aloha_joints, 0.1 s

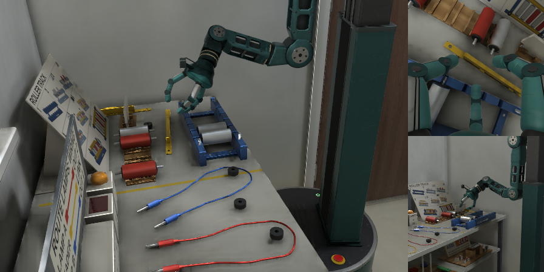R joints -6 -6 115 50 -82 71, 453 147 119, 59 23 -77, 29 -95 -6, 59, tips 0 -39 153, 32 19 152, -32 19 152. Torso joints 665. Base. Camera 277 1278 603, 8 -88 -46, -100 -7 -5
[-0.101, -0.099, 2.015, 0.876, -1.432, 1.236, 0.40, 0.000, -0.039, 0.153, 0.032, 0.019, 0.152, -0.032, 0.019, 0.152, 0.665, 0.000, 0.000, 0.000]

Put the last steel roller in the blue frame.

[-0.090, 0.084, 1.883, 0.849, -1.487, 1.274, 0.41, 0.000, -0.039, 0.152, 0.033, 0.019, 0.152, -0.032, 0.019, 0.152, 0.665, 0.000, 0.000, 0.000]
